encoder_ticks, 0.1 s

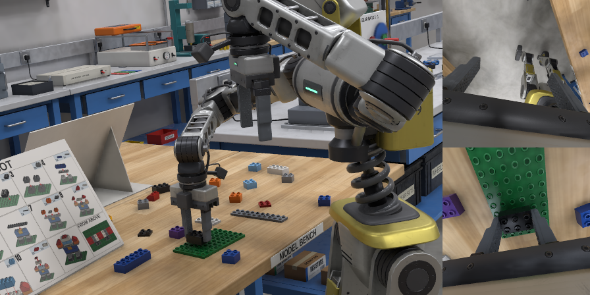R joints 63 52 -87 118 -113 82 28, 353 -188 35, 0 0 -100, -64 77 0, 46. L joints 127 69 -88 117 -59 115 -124, 311 290 380, 0 0 -100, 0 -100 0, 110. Torso joints 477. Base. Camera 594 1448 628, -18 -96 -23, -97 21 -8
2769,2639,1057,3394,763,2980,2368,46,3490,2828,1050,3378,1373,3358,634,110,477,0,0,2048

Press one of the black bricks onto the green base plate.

2765,2641,1055,3394,758,2974,2365,36,3490,2828,1050,3378,1373,3358,634,110,477,0,0,2048
